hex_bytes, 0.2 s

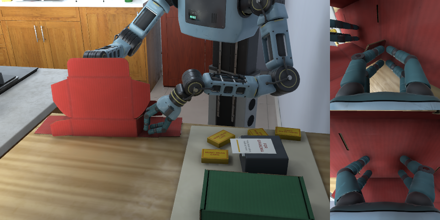R -255 594 1135, -2 98 -20, 100 0 -9, 63, tips 19 -40 131, 19 40 131, -19 40 131, -19 -40 131. L -72 589 1082, -67 74 8, 74 67 -8, 2, tips 18 10 131, 19 -9 131, -19 -9 131, -19 9 131. Base. Camera 616, -2 44 90, 100 3 0

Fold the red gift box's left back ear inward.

80080080080080080065E80080080080080D7FB80080080080080080088970E8C87AF63E802F7A80D7FD7FF800800800800800800800800800800800800
